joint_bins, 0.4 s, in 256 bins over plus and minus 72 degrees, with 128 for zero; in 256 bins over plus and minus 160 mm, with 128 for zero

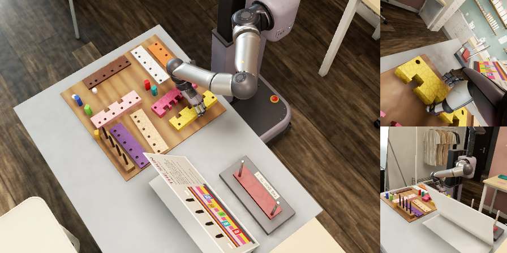R joints 102 36 -78 129 101 -106 -170, 115 -428 45, 0 0 -100, 100 8 0, 64, tips 13 1 105, 18 78 105, 3 77 105, -10 78 102. Torso joints 737. Base. Camera 804 -929 1576, -37 25 -90, 60 80 -2

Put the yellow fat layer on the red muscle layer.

131 131 132 127 129 134 126 201 128 128 128 128 128 128 128 128 128 128 128 128 128 128 128 128
